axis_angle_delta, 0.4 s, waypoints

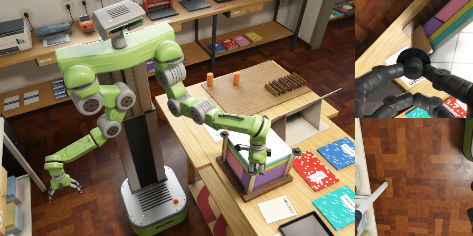R 128 -474 805, 2 -13 -99, 0 99 -13, 126, tips 18 -74 147, 18 74 147, -18 74 147, -18 -74 147. L 593 361 1107, 10 11 -99, -71 71 1, 16, tips 18 15 145, 18 -17 145, -18 -6 142, -18 5 142. Base. Camera 1072 -161 2070, -67 25 -70, 40 91 -6

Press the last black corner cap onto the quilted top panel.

right position: 0.1 0.0 0.0; rotation: -0.98 0.04 -0.20 0.1; thumb: 0.0 0.0 0.0; index: 0.0 0.0 0.0; middle: 0.0 0.0 0.0; ring: 0.0 0.0 0.0
left position: 0.0 0.1 0.5; rotation: 0.28 0.93 -0.23 0.4; gripper: 0.0; thumb: 0.0 -1.2 -0.5; index: -0.1 1.8 -0.7; middle: 0.0 0.7 -0.3; ring: 0.0 -0.7 -0.3
base: 0.0 0.0 0.0
